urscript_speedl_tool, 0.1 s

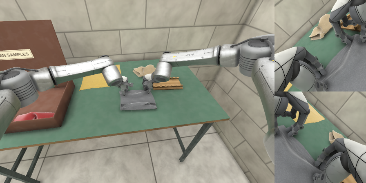R 65 537 583, 0 100 2, -39 -2 92, 18, tips 16 33 134, 26 67 136, 7 67 136, -11 43 71. L -81 537 562, -1 100 2, -16 2 -99, 18, tips 16 -33 135, 26 -67 136, 7 -67 135, -11 -43 71. Base. Camera 1374, 0 69 73, 100 0 0

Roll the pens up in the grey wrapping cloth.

speedl(in_tool([-0.003, -0.011, 0.000, 0.00, 0.00, 0.00]), a=5) # right
rq_move(231) # right
set_thumb([0.002, 0.010, 0.000]) # right
set_index([0.001, -0.018, -0.004]) # right
set_middle([0.000, -0.019, -0.005]) # right
set_ring([0.000, 0.000, 0.000]) # right
speedl(in_tool([-0.001, 0.006, -0.001, 0.00, 0.00, 0.00]), a=5) # left
rq_move(236) # left
set_thumb([0.002, -0.013, 0.000]) # left
set_index([0.001, 0.019, -0.003]) # left
set_middle([0.000, 0.014, 0.000]) # left
set_ring([0.000, 0.000, 0.000]) # left
set_base([0.000, 0.000, 0.00])
